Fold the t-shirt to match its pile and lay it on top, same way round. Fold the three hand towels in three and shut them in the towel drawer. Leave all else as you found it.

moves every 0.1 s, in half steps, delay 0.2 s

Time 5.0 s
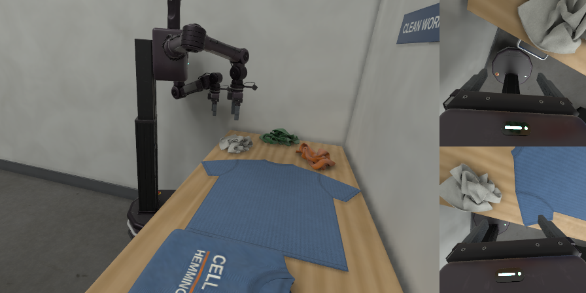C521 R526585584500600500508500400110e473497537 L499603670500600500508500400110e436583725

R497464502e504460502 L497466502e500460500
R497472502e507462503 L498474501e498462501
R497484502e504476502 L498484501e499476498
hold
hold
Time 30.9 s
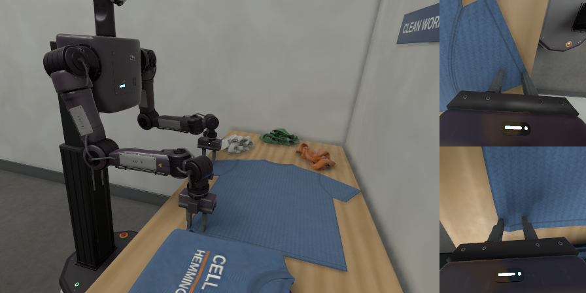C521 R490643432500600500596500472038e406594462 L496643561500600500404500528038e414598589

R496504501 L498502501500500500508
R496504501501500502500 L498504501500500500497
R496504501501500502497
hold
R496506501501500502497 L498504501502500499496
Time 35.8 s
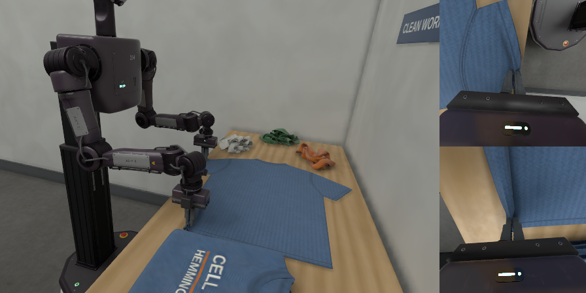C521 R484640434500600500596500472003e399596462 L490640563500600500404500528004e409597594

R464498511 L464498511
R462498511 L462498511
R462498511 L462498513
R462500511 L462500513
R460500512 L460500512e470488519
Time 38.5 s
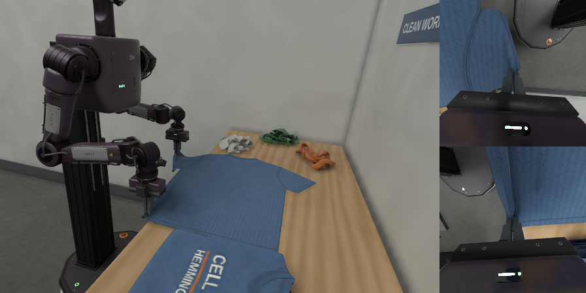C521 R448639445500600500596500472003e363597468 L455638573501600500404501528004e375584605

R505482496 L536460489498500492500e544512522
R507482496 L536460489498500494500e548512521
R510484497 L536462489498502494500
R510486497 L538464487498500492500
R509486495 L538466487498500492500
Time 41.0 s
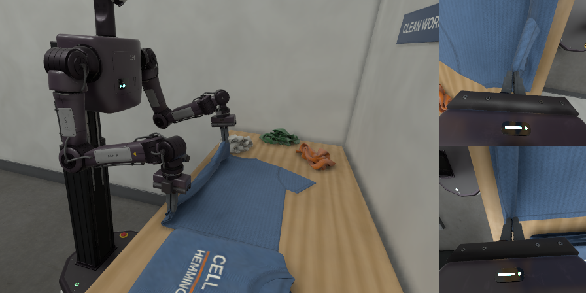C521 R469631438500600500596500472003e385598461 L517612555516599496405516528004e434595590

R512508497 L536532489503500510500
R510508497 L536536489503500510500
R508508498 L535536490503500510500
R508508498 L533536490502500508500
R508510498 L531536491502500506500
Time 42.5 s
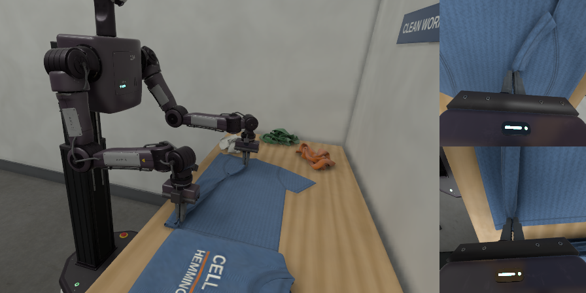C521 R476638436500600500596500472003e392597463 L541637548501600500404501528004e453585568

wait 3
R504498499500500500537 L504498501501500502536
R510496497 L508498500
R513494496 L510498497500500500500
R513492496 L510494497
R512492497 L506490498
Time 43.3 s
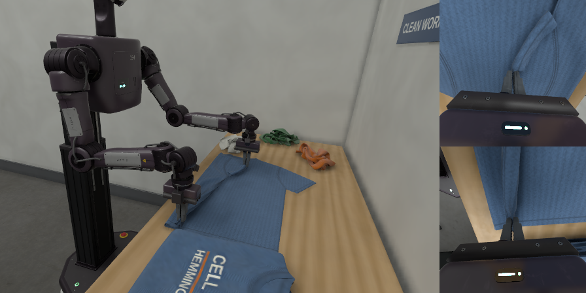C521 R478638436500600500596500472003e393597462 L542637548500600500404500528007e455584568

R510492497 L502490499
R506490498 L502490499
R504490499 L502490499
R504488499 L500488500
R504486499 L500488500
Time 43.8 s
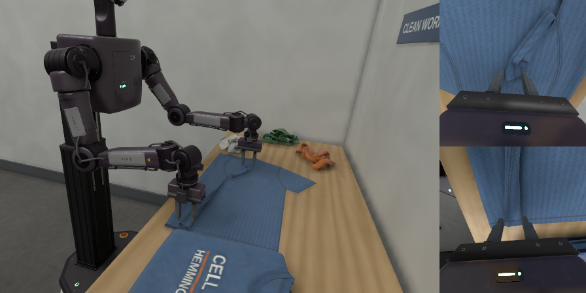C521 R481636435500600500596500472040e396596461 L544636547500600500404500528040e457583567

R504484499 L500486500
R502484499 L500484500
R500484500 L500484500
R502482499 L500482500
R502480499 L498480501
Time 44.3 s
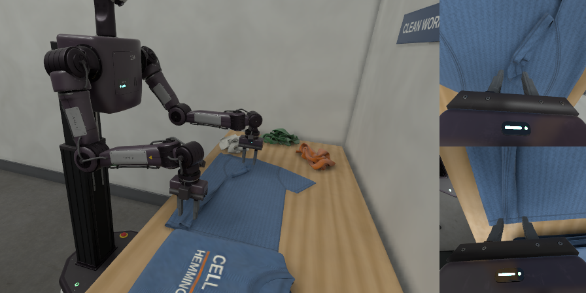C521 R483633434500600500596500472040e398596460 L545632547500600500404500528040e458582567

R500480500 L499480502
R498480501 L499480502
R498480501 L498480501
R498486501 L498486499
Re506496492
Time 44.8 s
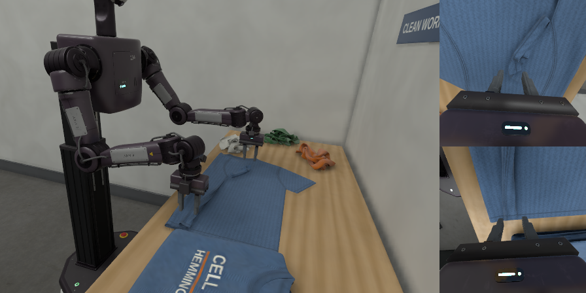C521 R483628434500600500596500471040e399595459 L545628547500600500404500528040e459582568

hold
hold
hold
B504500500
B511500500
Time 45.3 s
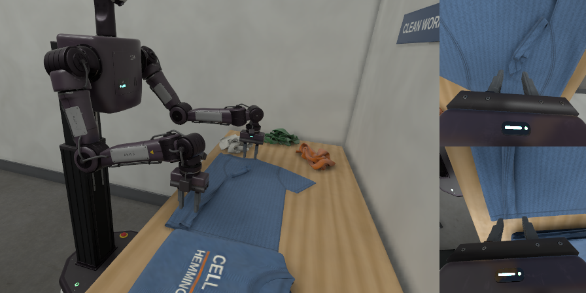C521 R483626434500600500596500472040e400595458 L545626547500600500404500528040e459581568

B519500500
B527500500
B534500500
B539500500
B542500500
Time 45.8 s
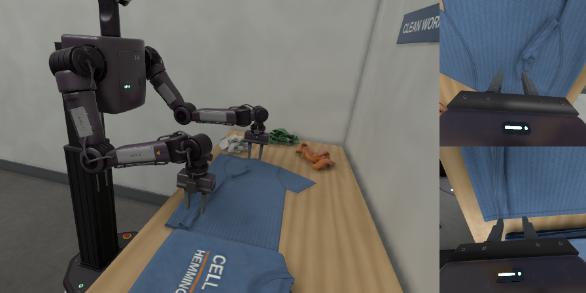C521 R490626432500600500596500472040e408595456 L552626545500600500404500528040e467581566

B545500500
B546500500
B546500500
B545500500
B543500500
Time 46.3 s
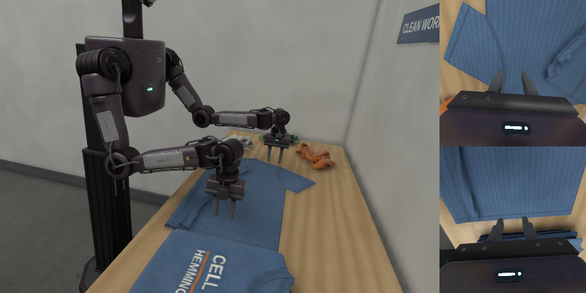C521 R513626425500600500596500472040e430595449 L575626538500600500404500528040e489581559

B539500500
B534500500
B527500499
B520500499
B513500500
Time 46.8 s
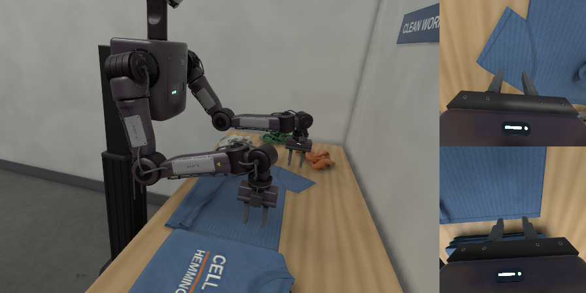C521 R535626419500600500596501472040e452595442 L598626531500600500404500528040e511582553

hold
hold
hold
hold
hold
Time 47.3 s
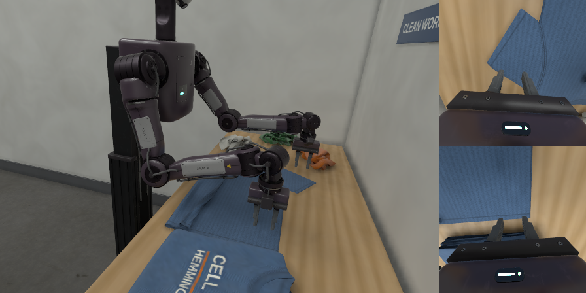C521 R541626417500600500596500471040e457595441 L603626530500600500404500529040e516582552

hold
hold
hold
hold
hold
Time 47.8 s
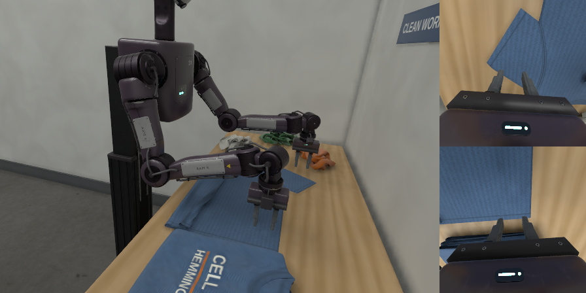C521 R541626417500600500596500471040e457595441 L603626529500600500404500529040e517581551

R498500501 L498500501
R498510501e506508500 L498508501e505506496
R498524501e506526500 L498524501e505522496
R498536501e506538500 L498538501e505536496
R498538501e506540498 L498538501e503538497
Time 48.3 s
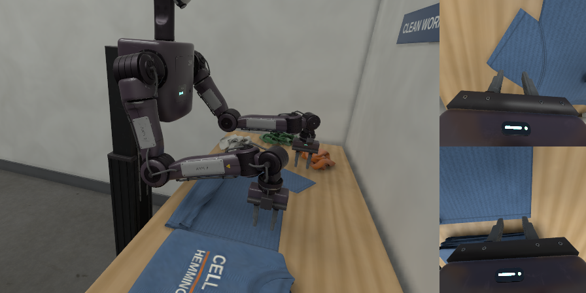C521 R541627417500600500596500471040e457596441 L603627530500600500404500529040e517582551

R498532501e506534498 L498532501e503532497
R498518501e506520498 L496518501e505518496
Le505502496
hold
L498498501
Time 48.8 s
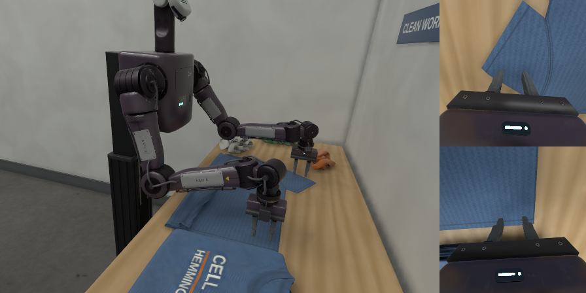C521 R541636417500600500596500471040e457605441 L603636529500600500404500529040e517592551

hold
R498500501500500500492 L498498501500500500492
R504500499 L506500498
R513502496 L519502494
R521504494 L528504490
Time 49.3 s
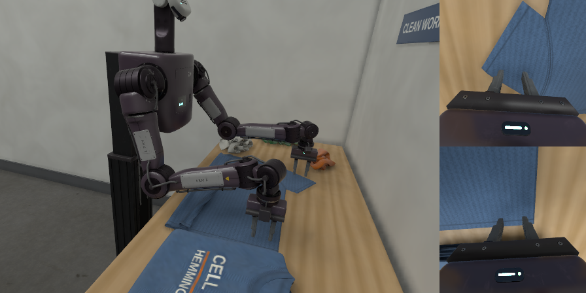C521 R541636417500600500596500471040e457605441 L603636529500600500404500528040e517591551

R521506494 L530504489
R521506494 L531504491
R519504494 L531504491
R513502496 L521502492
hold
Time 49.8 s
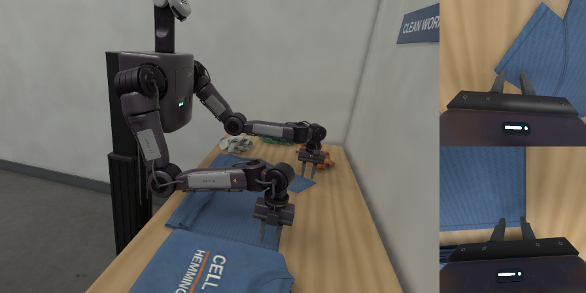C521 R547638415499600500596501471032e463603441 L612638527500600500404500528032e523584547

hold
hold
hold
hold
R501504498 L499504502
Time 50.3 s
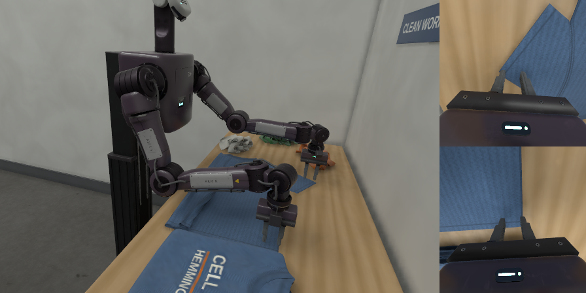C521 R548638415500600500596500471032e464603441 L614638526500600500404500528032e526581545

R503508495 L501508502
R503510495499500498500 L501510502
R503510495 L501510502
R501512498 L499510502
R501510498 L499508502
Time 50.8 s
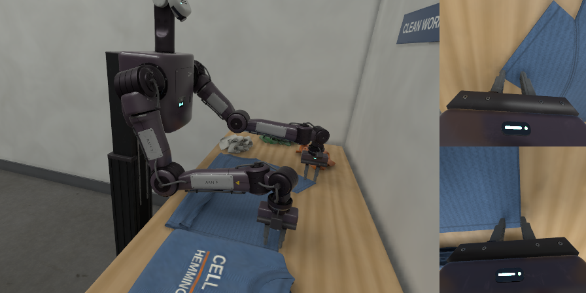C521 R549640414500600500596500471032e465603441 L614641526500600500404500528032e526580545

R501504498 L499504502
hold
hold
hold
hold
R498500501
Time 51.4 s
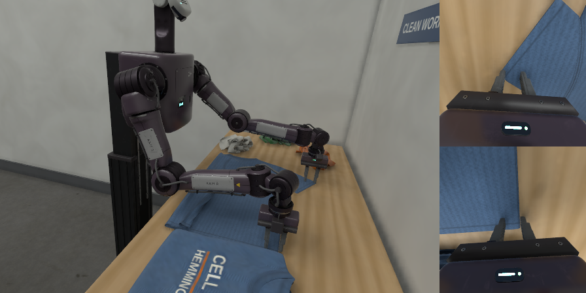C521 R550642413500600500596500471032e465603441 L615642526500600500404500528032e527580545

R498502501 L496500501
L496502501
R496502501 L496504501
L498504501
R498502501 L496504501
L496504501
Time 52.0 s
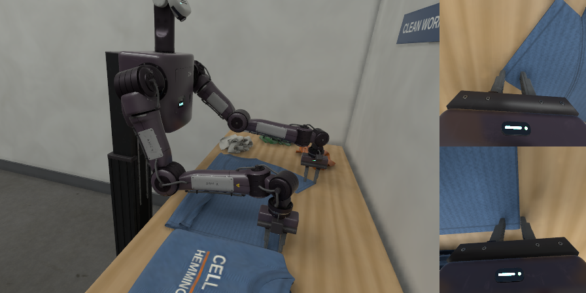C521 R549643413500600500596500471032e465603442 L615643526500600500404500528032e527580545

R500504500
hold
R498504501500500500497
R498504501500500500490 L496506501
R500504500499500498490
R500504500499500498505
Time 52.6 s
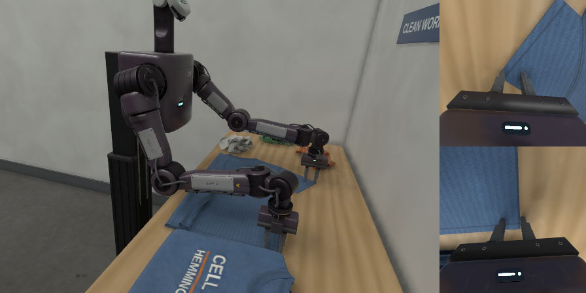C521 R549643413500600500596500471032e465602442 L615643526501600500404501528032e527579545

R500504500500500500509
hold
hold
hold
hold
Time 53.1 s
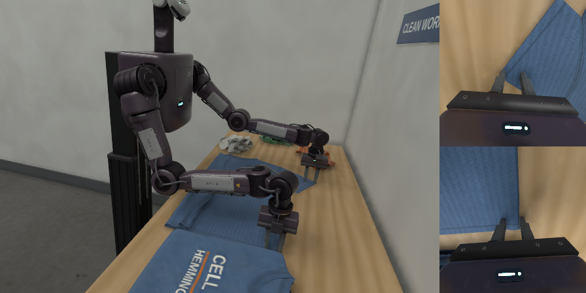C521 R550643413500600500596500471033e466602442 L615643526501600500404501528032e527579545

R498504501499500498497 L496504501499500502497
L496506501
R498502501500500500497 L496506501500500500500
L496506501502500499497
R500504500500500500497 L494504502
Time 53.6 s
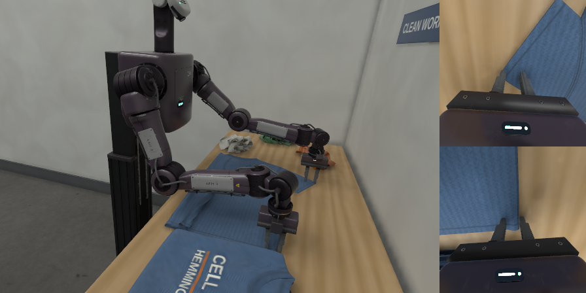C521 R549643413500600500596500471026e465603442 L615643526500600499404500528029e528578545

L494504502500500500497
R498504501499500498497
L496506501500500500497
R498504501500500500497
L494506502501500502497
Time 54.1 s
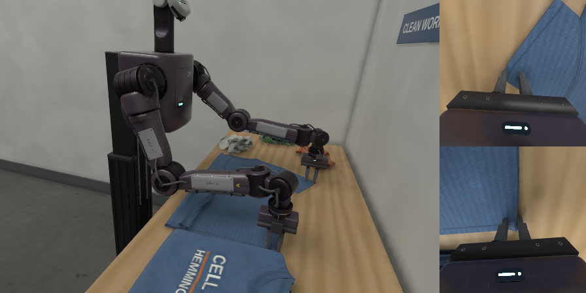C521 R549643413500600500596500471020e465603442 L615643526501600500404501528021e527579545

R500504500500500500497
L494506502500500500497
R500502500499500498497
L496506501501500502497
R498504501500500500497
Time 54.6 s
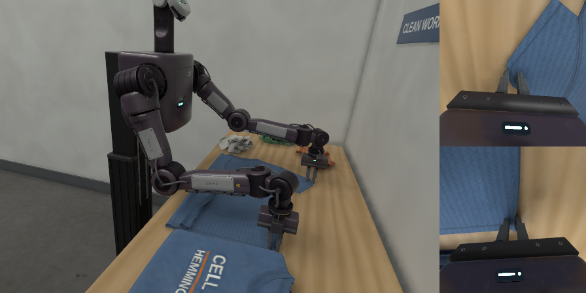C521 R549643413500600500596500471012e466602442 L615643526501600500404501528016e527579545

L494506502500500500497
R501504502498500501497
L494506502501500502497
R498504501
L497506503500500500497
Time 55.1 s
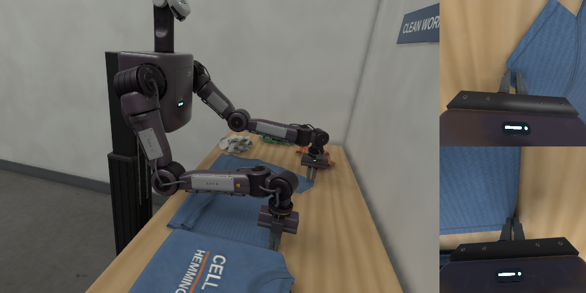C521 R550643413500600500596500472005e465602441 L615643526501600500404501528006e527579545

hold
R498502501500500500508 L494508502
hold
R498504501
L495506504
hold
hold
hold
L494508502
hold
hold
hold
L495506504
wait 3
L494508502
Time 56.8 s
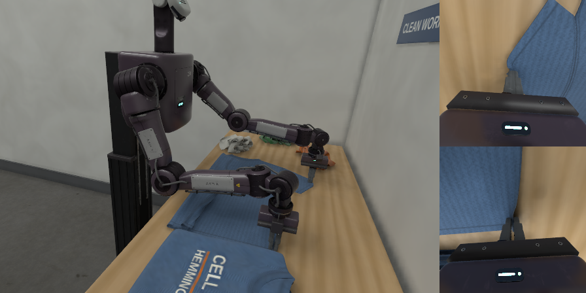C521 R550643413500600499596500472005e465602441 L615643526501600500404501528000e527579545

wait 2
R498502501500500500492 L493500504
R496498501 L491490505
R494494502 L490484503
R494492502 L490478503
R496490501 L490478503
R496490501499500498497 L490480503
L494488502
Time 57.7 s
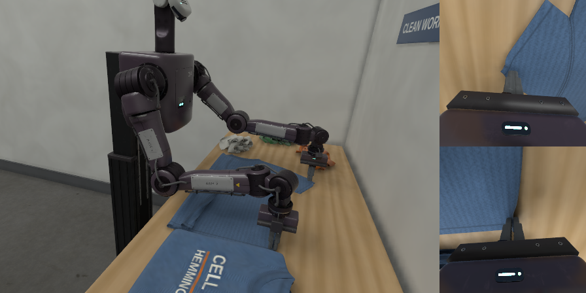C521 R549642413500600500596500472004e465603441 L614640526500600500404500528000e526582546

hold
hold
hold
hold
L499500498500500500540
L501502496500500500540
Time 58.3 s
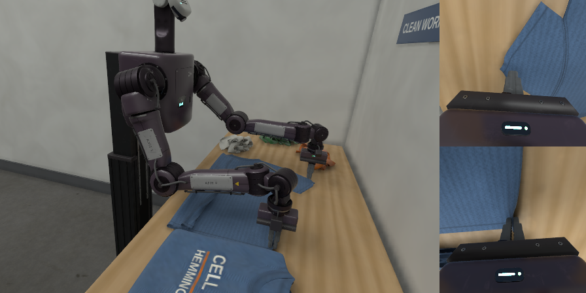C521 R549641413501600499596499472004e464603441 L613638527500600500404500528000e525582546

L503506497500500500540
L504510499500500500540
L502510499500500500533
L500510500
L498510501
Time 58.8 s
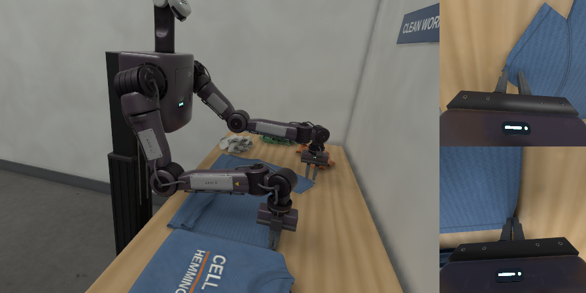C521 R549641413501600499596499472004e464603441 L614640526500600500404500528028e526580545

L498508501
hold
hold
hold
hold
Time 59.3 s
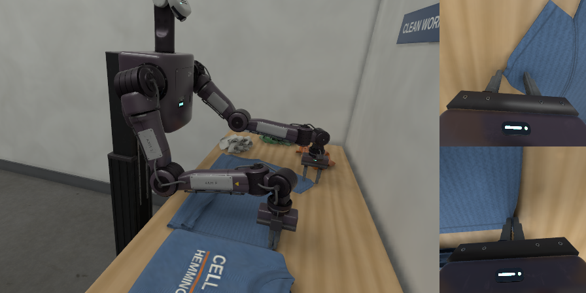C521 R549641413501600499596499472004e464603441 L615642525500600500404500528046e527579545

hold
L495498504
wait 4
L496500501
L496502501
L496502501
L498500501
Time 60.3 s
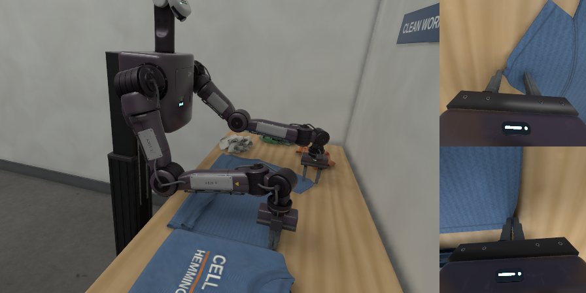C521 R549641413501600499596499472004e464603441 L615642526500600500404500528046e527580545

L496502501
L496502501
L496502501
L496504501
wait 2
L496504501500500500497
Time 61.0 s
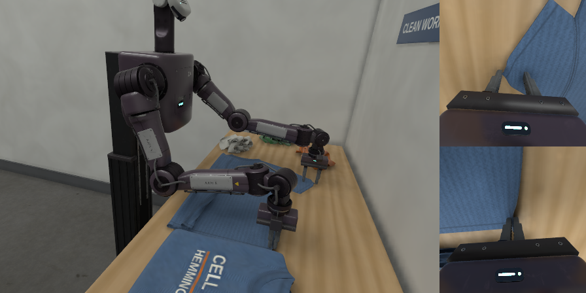C521 R549641413501600499596499472004e464603441 L615643526500600500404500528046e527579545

L496504501500500500508
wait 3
L496504501500500500497
R498498501
hold
L494504502500500500496
hold
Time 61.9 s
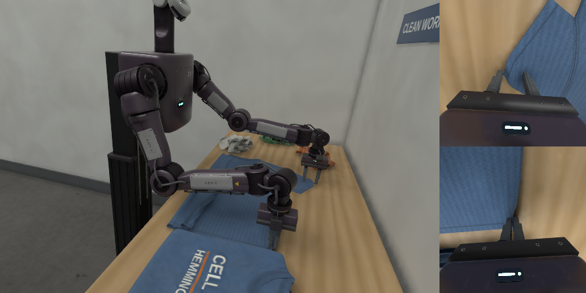C521 R549641413501600499596499472004e464603441 L615643526500600500404500528043e527579545

L497506503500500500497
hold
L495504504499500498497
hold
L497506503500500500497
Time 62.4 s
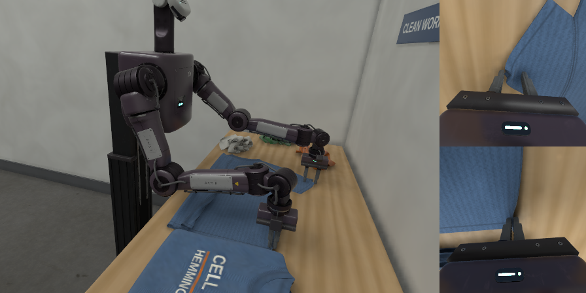C521 R549641413501600499596499472004e464603441 L615643526500600500404500529037e527579545

hold
L497504503500498500497
hold
L496504501500500500497
L496506501
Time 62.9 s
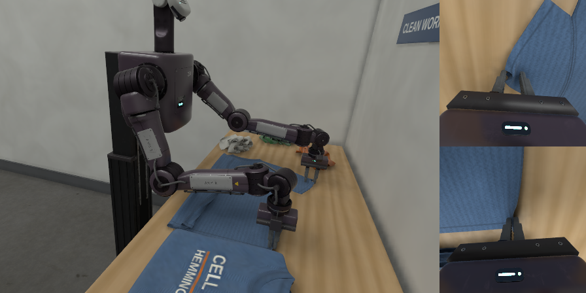C521 R549641413501600499596499472004e464603441 L615643526500600500404500528028e527579545

L497506503500500500497
hold
L497506503500500500497
hold
L497506503499500498497
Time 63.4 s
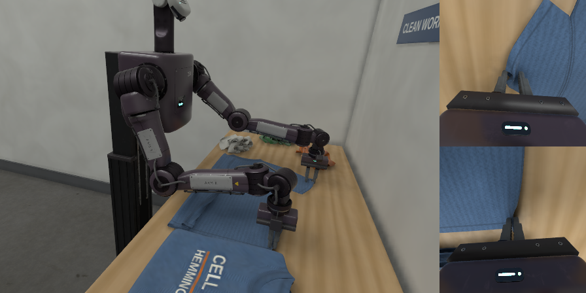C521 R549641413501600499596499472004e464603441 L615643526500600500404500528023e527579545

hold
L494504502500500500497
hold
L497506503500500500497
hold
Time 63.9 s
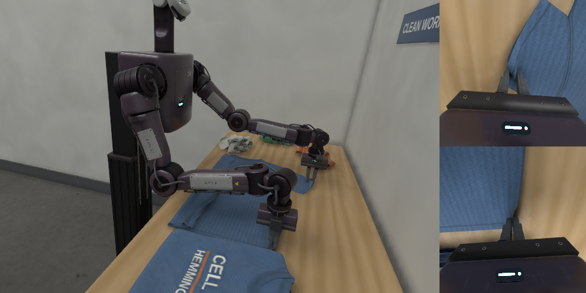C521 R549641413501600499596499472004e464603441 L615643526500600500404500529015e527579545

L497506503500500500497
hold
L497506503500498500497
hold
hold
